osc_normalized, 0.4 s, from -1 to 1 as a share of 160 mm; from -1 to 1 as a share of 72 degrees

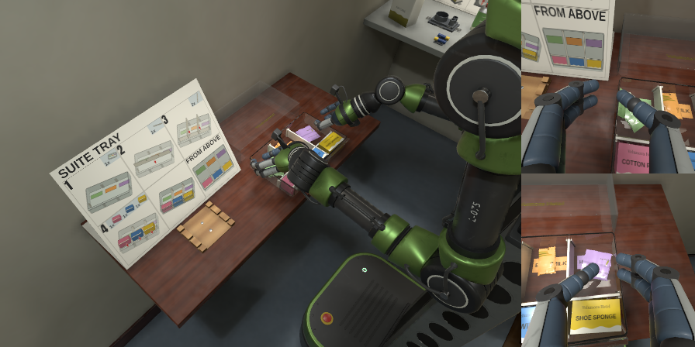R 473 -108 83, 68 -10 -72, -2 -99 12, 22, tips 0 -21 145, 12 19 146, -12 19 146. L 487 156 101, 76 10 -64, 8 -100 -5, 23, tips 0 20 145, 12 -20 146, -12 -21 146. Base. Camera 56 664 895, 40 -47 -79, -74 -67 2

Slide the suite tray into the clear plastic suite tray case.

[-0.033, -0.055, -0.036, 0.047, -0.038, 0.010, 0.65, 0.000, 0.000, 0.000, 0.000, 0.000, 0.000, 0.000, 0.000, 0.000, -0.071, -0.035, -0.072, -0.021, -0.002, -0.024, 0.68, 0.000, 0.051, 0.021, 0.000, -0.032, 0.015, 0.000, -0.030, 0.013, 0.000, 0.000, 0.000]
